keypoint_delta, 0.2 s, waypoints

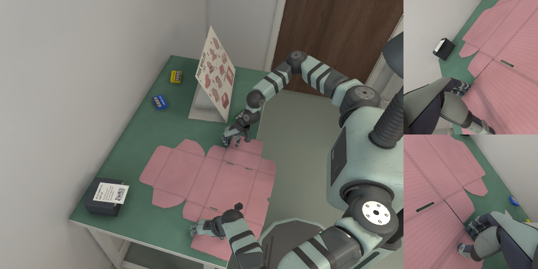R 137 1034 828, 19 98 -6, -93 20 30, 26, tips 13 20 104, 18 59 105, 3 59 105, -10 59 102. L 22 1033 418, 9 100 -2, 94 -9 -32, 81, tips 13 10 103, 18 -90 104, 3 -91 105, -11 -90 102. Base. Camera 1830, 0 76 65, 100 0 0

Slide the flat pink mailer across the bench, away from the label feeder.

R504503495507497499498500501t500500500i500499500m500500500r500500500 L526502480504498502503500495i500501500m500504501 B500500500
